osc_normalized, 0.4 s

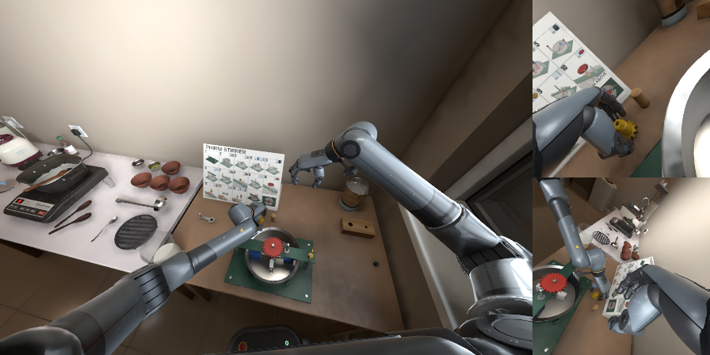R 530 -167 352, 1 1 -100, 42 91 1, 44, tips 17 17 124, 26 77 125, 6 77 124, -13 40 67. L 594 -7 32, 5 -4 -100, -85 52 -6, 44, tips 17 -16 124, 26 -77 125, 6 -77 125, -13 -40 67. Base. Head -4 46. Camera 131 -6 799, 69 -5 -72, -7 -100 0

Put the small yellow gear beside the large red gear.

[0.000, 0.000, 0.000, 0.000, 0.000, 0.000, 0.09, 0.000, 0.000, 0.000, 0.000, 0.000, 0.000, 0.000, 0.000, 0.000, 0.000, 0.000, 0.000, 0.000, 0.000, 0.000, 0.000, 0.000, 0.000, 0.32, 0.000, -0.040, 0.000, -0.001, 0.045, 0.000, 0.000, 0.036, 0.000, 0.000, 0.000, 0.000, 0.000, 0.000, 0.000, 0.000, 0.000]
